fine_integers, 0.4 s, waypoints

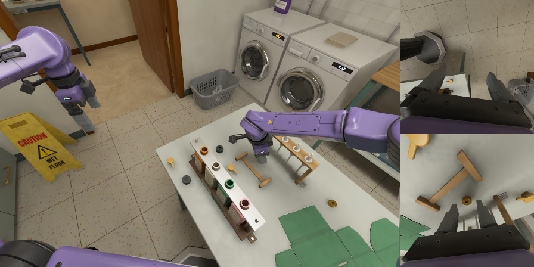R 526 -184 46, 6 -35 -94, 98 17 0, 43. L 464 401 257, 0 0 -100, 94 33 0, 94. Base. Camera 125 10 650, 62 8 -78, 13 -99 0
52626,-18383,4641,18278,21790,-3335,4347,46440,40100,25689,18116,25663,-24,9359,0,0,0

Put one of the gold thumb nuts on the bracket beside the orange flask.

52841,-19497,1815,18286,21786,-3314,4347,46458,40086,25665,18116,25666,-25,9359,-2,0,1
